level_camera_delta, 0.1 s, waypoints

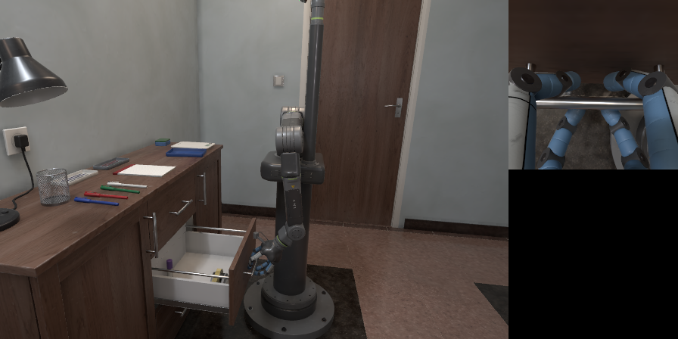R 14 750 1196, -64 77 8, 65 47 60, 36, tips 0 -29 145, 26 0 146, 0 24 146, -24 0 146. Camera 1164, 0 26 97, 100 -2 0

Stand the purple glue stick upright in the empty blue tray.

R499500501499501500513t500495501i506500500m501508500r492500500
